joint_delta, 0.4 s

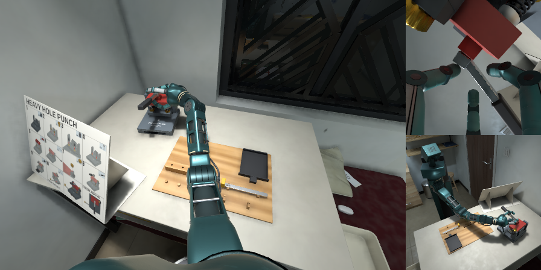R joints -40 51 65 45 -36 -144, 502 589 171, -24 96 -17, -95 -27 -18, 44, tips 0 -30 152, 27 15 152, -26 15 152. Torso joints 466. Base. Head 34 46. Camera 97 46 562, 58 39 -71, 56 -83 0

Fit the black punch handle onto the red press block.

R498498474525520468503t500498500i501501501m498501501 B500500500
